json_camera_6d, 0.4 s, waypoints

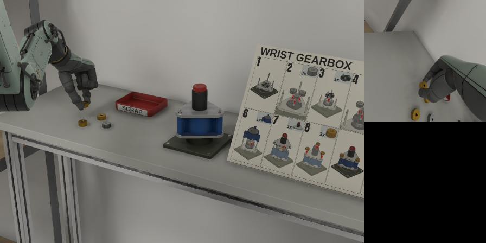R -286 -58 1757, 24 91 33, 33 -40 85, 9, tips 20 38 148, 21 77 150, 8 54 76, -14 51 67. Camera 708, 0 -91 -41
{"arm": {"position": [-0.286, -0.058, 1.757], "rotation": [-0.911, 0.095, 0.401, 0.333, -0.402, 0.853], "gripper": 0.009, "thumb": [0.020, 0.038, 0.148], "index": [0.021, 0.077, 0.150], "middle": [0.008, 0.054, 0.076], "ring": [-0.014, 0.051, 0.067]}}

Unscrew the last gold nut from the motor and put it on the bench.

{"arm": {"position": [-0.285, -0.045, 1.763], "rotation": [-0.912, 0.089, 0.400, 0.333, -0.410, 0.849], "gripper": 0.000, "thumb": [0.020, 0.045, 0.146], "index": [0.022, 0.069, 0.148], "middle": [0.008, 0.053, 0.077], "ring": [-0.014, 0.051, 0.067]}}
